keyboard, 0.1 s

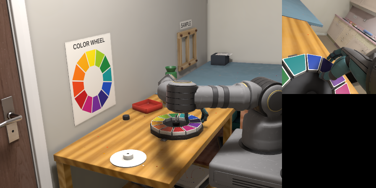R 195 514 1299, 2 96 27, 100 -2 -1, 48, tips 12 10 105, 18 70 106, 4 70 105. Base. Camera 552, -2 29 96, 100 6 0

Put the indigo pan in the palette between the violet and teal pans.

> a7 r6 s6 q3 z14 thumb 0 -2 0 index 0 2 0 middle 0 3 0
